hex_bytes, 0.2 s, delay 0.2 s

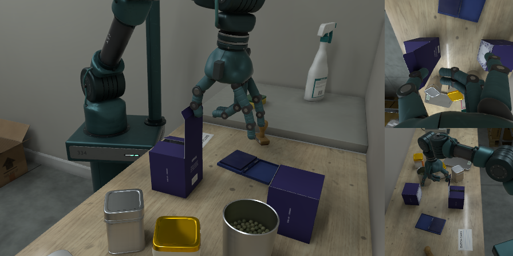R 70 256 645, -6 100 4, 90 7 -44, 26, tips 0 -55 144, 35 77 145, 12 -11 129, -12 -11 130, -35 77 145. Camera 462, 1 40 91, 100 -2 0

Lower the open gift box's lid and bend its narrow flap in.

8048037757FC8147FECBF800800800800800800800800800800800800800800800
